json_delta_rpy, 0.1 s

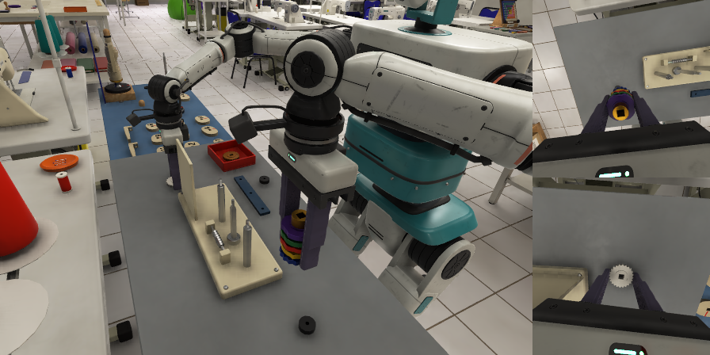R 538 -309 13, 0 0 -100, -10 -100 0, 53. L 464 211 190, 0 1 -100, 0 -100 -1, 50. Base. Camera 673 502 532, -39 -75 -54, -90 44 4

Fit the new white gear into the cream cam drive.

{"right": {"position": {"x": 0.0, "y": 0.0, "z": 9.5}, "grip": 0.34}, "left": {"grip": 0.31}}
